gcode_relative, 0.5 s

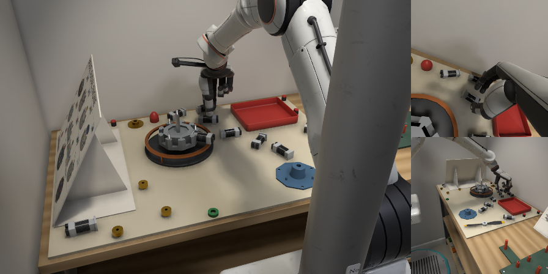R 822 -2 67, 0 0 -100, 95 -31 0, 39, tips 21 36 177, 33 96 178, 9 96 178, -14 57 94, -30 55 85. Base. Camera -245 325 628, 82 -24 -52, -29 -96 -2

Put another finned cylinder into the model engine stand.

G91 G1 X0.1 Y1.0 Z-13.9 A0.0 B0.1 C-0.5 S38.4
